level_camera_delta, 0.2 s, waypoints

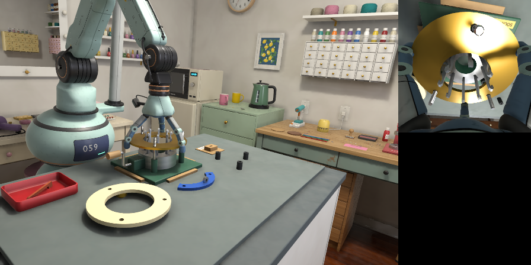R -108 251 796, 0 100 0, 88 0 47, 142, tips 0 -91 140, 80 46 139, -79 45 140. Base. Camera 334, 2 25 97, 100 -7 0

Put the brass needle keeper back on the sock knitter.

R500514501t502534509i443469508m554474508 B500500500
